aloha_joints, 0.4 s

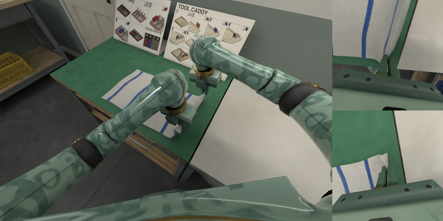R joints 67 33 -63 95 109 -144 -34, 514 -236 907, 5 -28 -96, -65 -74 18, 4. L joints 48 -5 -57 100 93 -138 87, 373 -102 904, 1 -25 -97, -64 -75 19, 4. Torso joints 321. Base. Head -8 56. Camera 143 -11 1344, 55 -8 -83, -14 -99 0
[0.832, -0.084, -1.002, 1.748, 1.617, -2.404, 1.525, 0.04, 1.162, 0.579, -1.097, 1.655, 1.899, -2.510, -0.586, 0.04, 0.321, 0.000, 0.000, 0.000, -0.140, 0.976]

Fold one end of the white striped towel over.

[0.826, -0.080, -0.998, 1.755, 1.612, -2.398, 1.517, 0.00, 1.162, 0.577, -1.098, 1.649, 1.898, -2.511, -0.587, 0.01, 0.321, 0.033, 0.039, 0.000, -0.138, 0.976]
